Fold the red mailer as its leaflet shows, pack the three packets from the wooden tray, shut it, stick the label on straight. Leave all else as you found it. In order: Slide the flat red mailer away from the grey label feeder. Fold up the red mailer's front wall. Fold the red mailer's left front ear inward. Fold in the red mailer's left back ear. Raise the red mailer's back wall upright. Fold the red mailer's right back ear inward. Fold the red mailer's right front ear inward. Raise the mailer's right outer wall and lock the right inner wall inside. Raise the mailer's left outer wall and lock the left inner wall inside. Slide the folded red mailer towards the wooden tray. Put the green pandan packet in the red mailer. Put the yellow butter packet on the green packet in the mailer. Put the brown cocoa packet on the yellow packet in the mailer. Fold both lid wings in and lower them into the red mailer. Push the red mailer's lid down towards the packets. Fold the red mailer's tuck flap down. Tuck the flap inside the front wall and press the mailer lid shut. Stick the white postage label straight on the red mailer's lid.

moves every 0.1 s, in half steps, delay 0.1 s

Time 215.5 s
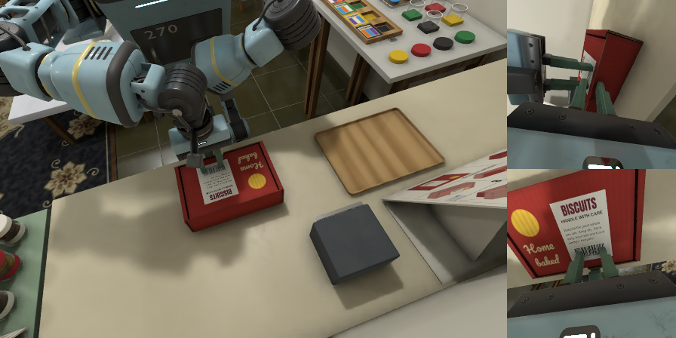C557 R468630338501600498406500467030e393562351 L466628345532526409492597525018e516576393

R484426487e483464504 L503498499502500501500
R473406467e476454505 L508486517511500505500
R460422455e472464504 L518472534523500508522
R449440441e465480500 L538466538525500508500
R445456435e468486499 L554464536523500508500
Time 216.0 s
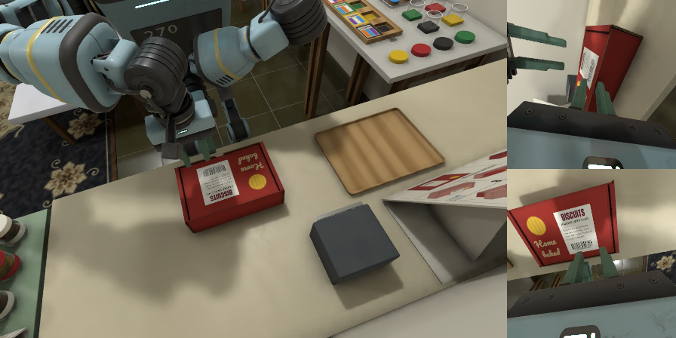C557 R462614332500600500406500467030e389554352 L469625348531535411489594533020e521572395

R464478457 L565468532519500506500
R488492486 L567468526517500507500
L570470525515498506500e580464551
L567474522512498503500e571468554
L540486513506500500500e540480534
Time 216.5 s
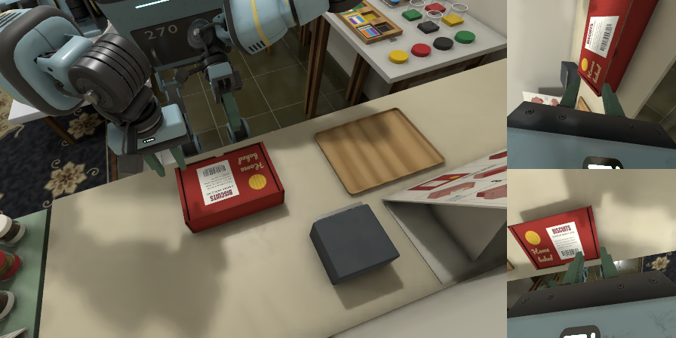C557 R455608323500600500406500467030e384552352 L486616357528552419482585549040e543562406

L516494504e518496514
Re499494502 Le502500501
hold
hold
hold
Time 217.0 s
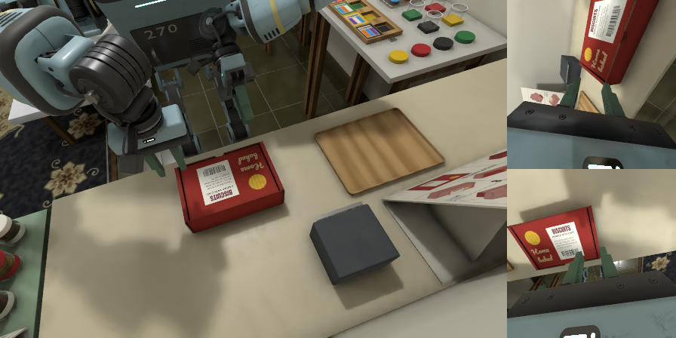C557 R455608323500600500406500467030e384552352 L491614358528554421482584551040e549560411

hold
hold
hold
hold
hold
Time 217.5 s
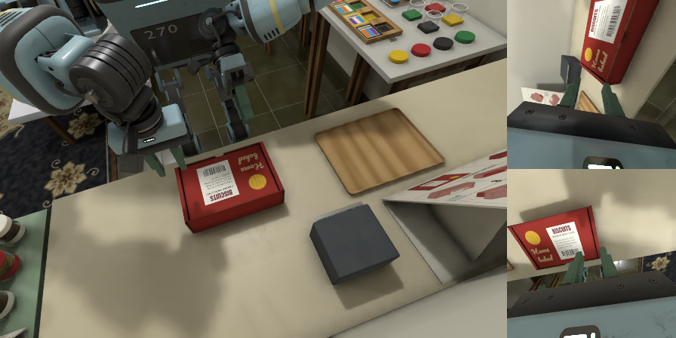C557 R455608323500600500406500467030e384552352 L491614358528554421482584551040e548560411

hold
hold
hold
hold
hold
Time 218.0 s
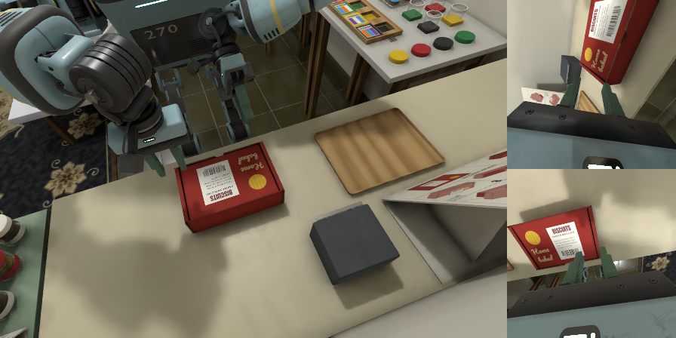C557 R455608323500600500406500467030e384552352 L491614358528554421482584551040e548560411

done
